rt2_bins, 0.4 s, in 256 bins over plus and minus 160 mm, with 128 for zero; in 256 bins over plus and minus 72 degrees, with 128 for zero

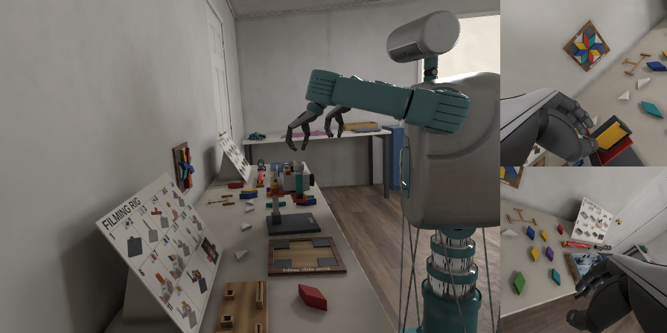R 408 -278 286, 0 0 -100, 82 -57 0, 31, tips 15 24 124, 24 69 126, 7 70 125. L 503 -24 272, 1 4 -100, -91 -42 -2, 16, tips 15 -32 124, 24 -62 125, 7 -62 125. Base. Camera 193 1166 454, 39 -90 -19, -92 -38 -8

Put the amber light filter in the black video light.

0 128 128 128 128 128 128 172 128 128 128 128 128 128 128 128 128 112 128 153 125 129 128 213 128 128 128 128 128 128 128 128 128 128 128 128
